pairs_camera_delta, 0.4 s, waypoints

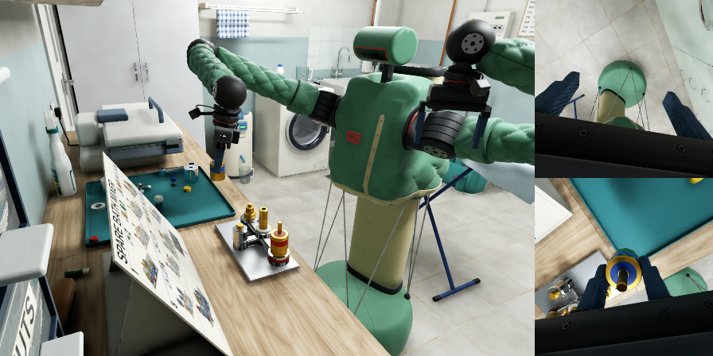R -141 -35 953, -21 90 38, -11 -41 91, 41. L 410 -88 775, -2 91 41, -96 -14 26, 110. Base. Camera 1384, 2 -91 -41

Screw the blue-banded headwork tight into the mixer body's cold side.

R: position x=+87 y=+50 z=-42 rotation rx=+0.2 ry=-16.2 rz=-7.1 grip=-40 | L: position x=+0 y=+0 z=+0 rotation rx=-0.1 ry=+0.0 rz=+0.0 | base forward=+0 left=+0 turn_left=+0.0
